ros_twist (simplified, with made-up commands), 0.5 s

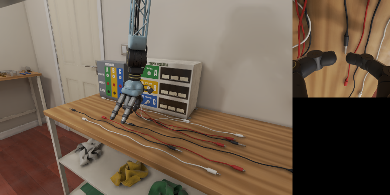R 595 93 896, -1 7 -100, -100 -7 0, 16, tips 0 -21 158, 30 125 157, 0 18 160, -30 125 157. Camera 39 -326 1222, 81 49 -33, 53 -85 3

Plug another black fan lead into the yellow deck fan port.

twist: {linear: {x: -0.019, y: -0.020, z: -0.025}, angular: {x: 0.01, y: 0.00, z: 0.01}}
gripper: {position: 0.015}
thumb: {thumb_x: 0.000, thumb_y: 0.000, thumb_z: 0.000}
index: {index_x: 0.000, index_y: 0.000, index_z: 0.000}
middle: {middle_x: 0.000, middle_y: 0.000, middle_z: 0.000}
ring: {ring_x: 0.000, ring_y: 0.000, ring_z: 0.000}
